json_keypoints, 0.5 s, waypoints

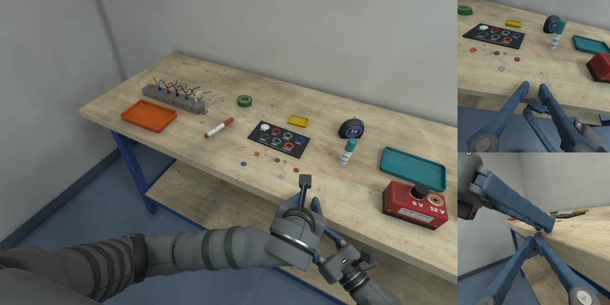R 468 -56 -18, 62 78 10, 78 -62 0, 0. L 496 -61 21, 80 -16 -58, -18 -98 3, 22. Camera 96 25 577, 66 22 -72, 32 -95 0
{"right": {"points": [393.6, -149.6, -30.9, 460.3, -50.1, -18.5, 475.9, -62.6, -18.5]}, "left": {"points": [400.4, -41.3, 90.0, 492.5, -81.7, 21.3, 500.2, -40.4, 20.1]}}

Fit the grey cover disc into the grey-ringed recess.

{"right": {"points": [393.4, -149.4, -30.9, 460.1, -50.0, -18.5, 475.7, -62.4, -18.5]}, "left": {"points": [383.5, -40.6, 88.7, 476.6, -79.4, 20.2, 484.2, -38.1, 20.1]}}
